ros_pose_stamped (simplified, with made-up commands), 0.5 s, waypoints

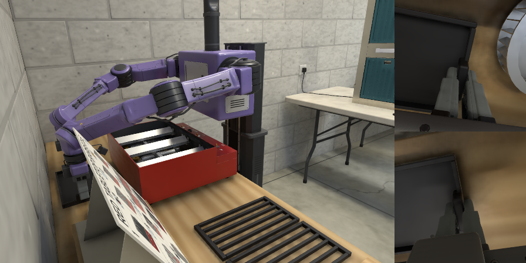R 631 -168 29, 0 0 -100, 6 -100 0, 12. L 616 90 29, 0 0 -100, -6 100 0, 12. Base. Camera 622 955 505, -43 -84 -33, -88 47 -4
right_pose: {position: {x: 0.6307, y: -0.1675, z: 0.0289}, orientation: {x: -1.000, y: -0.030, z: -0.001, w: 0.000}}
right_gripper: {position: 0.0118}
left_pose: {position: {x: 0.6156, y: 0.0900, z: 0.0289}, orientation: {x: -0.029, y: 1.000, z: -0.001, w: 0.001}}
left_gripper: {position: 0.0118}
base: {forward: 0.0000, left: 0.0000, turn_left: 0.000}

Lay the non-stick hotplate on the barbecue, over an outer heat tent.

right_pose: {position: {x: 0.6297, y: -0.1671, z: 0.0855}, orientation: {x: -0.999, y: -0.032, z: -0.001, w: 0.000}}
right_gripper: {position: 0.0077}
left_pose: {position: {x: 0.6154, y: 0.0908, z: 0.0856}, orientation: {x: -0.028, y: 1.000, z: -0.002, w: 0.002}}
left_gripper: {position: 0.0080}
